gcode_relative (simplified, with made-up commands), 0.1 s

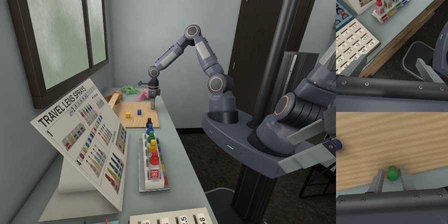R 347 -485 31, 0 0 -100, -42 -91 0, 36. L 337 351 234, 27 -52 -81, -89 -46 0, 110. Base. Camera 678 508 410, -38 -85 -37, -92 39 6

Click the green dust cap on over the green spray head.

T1 G91 G1 X0.0 Y0.3 Z0.1 A0.0 B0.0 C0.0 S13.5
